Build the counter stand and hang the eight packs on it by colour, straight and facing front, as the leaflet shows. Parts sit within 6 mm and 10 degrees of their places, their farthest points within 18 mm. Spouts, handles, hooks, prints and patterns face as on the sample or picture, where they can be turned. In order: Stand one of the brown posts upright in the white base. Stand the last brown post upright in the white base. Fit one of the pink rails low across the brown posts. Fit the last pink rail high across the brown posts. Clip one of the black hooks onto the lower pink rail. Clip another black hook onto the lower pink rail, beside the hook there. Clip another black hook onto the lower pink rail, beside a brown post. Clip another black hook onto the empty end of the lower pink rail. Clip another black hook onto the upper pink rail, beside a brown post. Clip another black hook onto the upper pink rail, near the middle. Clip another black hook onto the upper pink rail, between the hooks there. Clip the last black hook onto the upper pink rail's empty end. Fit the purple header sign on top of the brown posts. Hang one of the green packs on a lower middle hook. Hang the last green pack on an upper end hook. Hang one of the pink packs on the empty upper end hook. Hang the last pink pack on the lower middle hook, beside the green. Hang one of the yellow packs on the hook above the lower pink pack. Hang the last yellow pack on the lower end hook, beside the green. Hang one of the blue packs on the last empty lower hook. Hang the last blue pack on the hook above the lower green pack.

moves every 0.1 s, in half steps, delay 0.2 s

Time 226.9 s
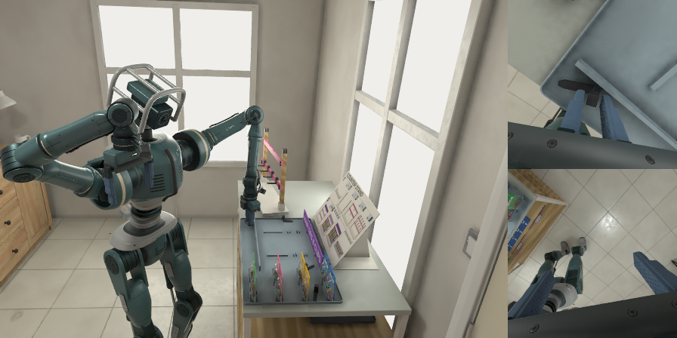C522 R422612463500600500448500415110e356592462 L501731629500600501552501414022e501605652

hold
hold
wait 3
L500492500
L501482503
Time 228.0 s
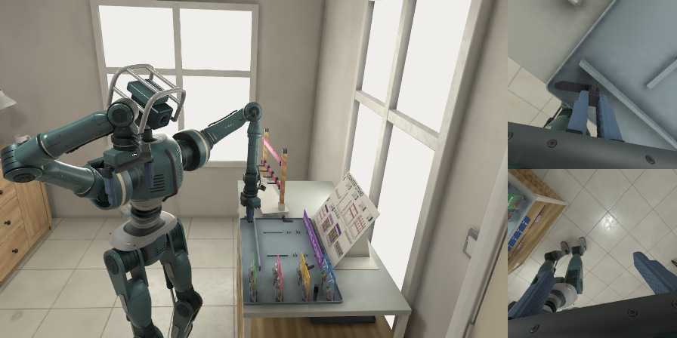C522 R422612463500600500448500415110e356592462 L501725632500600501554501416013e497597651

L508438579501474498500e417448558
L510438588501470498500e404462573
L507438591500470500500e399472570
L506440590499470502500e403478553
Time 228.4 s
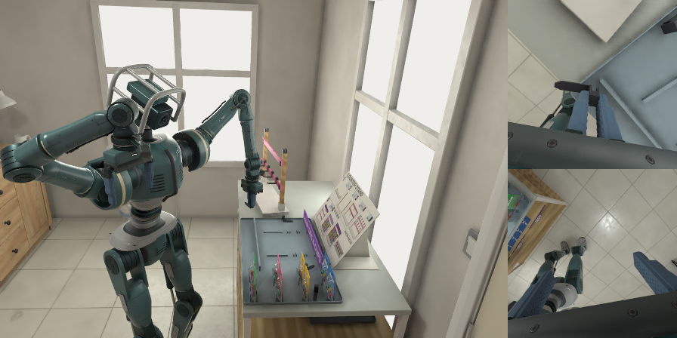C522 R422612463500600500448500415110e356592462 L503711647501600502569501428013e480586662

L507440591502470501500e410484539
L507438591502470501500e419486528
L507438591500470500500e431488522
L507438591500468500500e442492515
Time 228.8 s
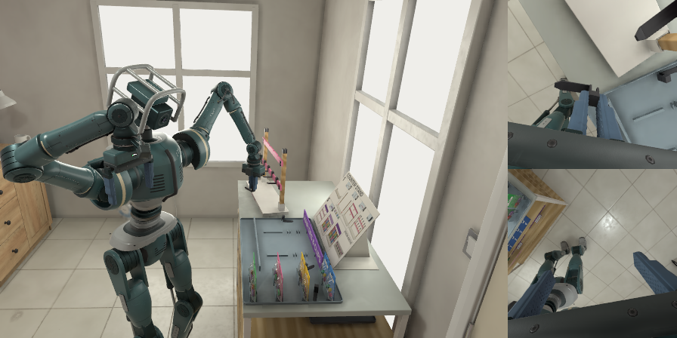C522 R422612463500600500448500415110e356592462 L504698666500600501583501445013e460582672

L507440591502468501500e446502517
L507438591502470501500e449512524
L507438591500470500500e453520529
L507440591500470500500e467518521
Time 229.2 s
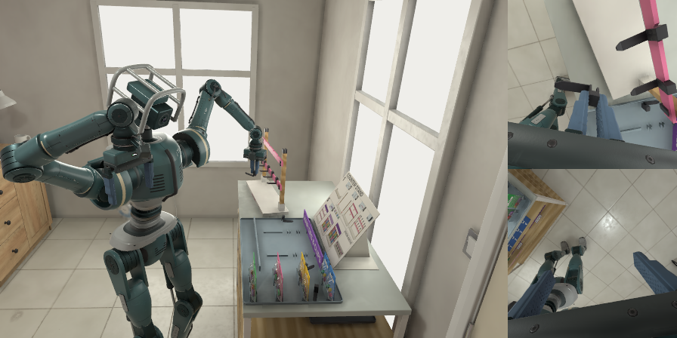C522 R422612463500600500448500415110e356592462 L505685686499600501594501465013e448583676

L507442591500470500500e478520519
L507440591502470501500e488522518
L507440591502468501500
L508440589503468499500
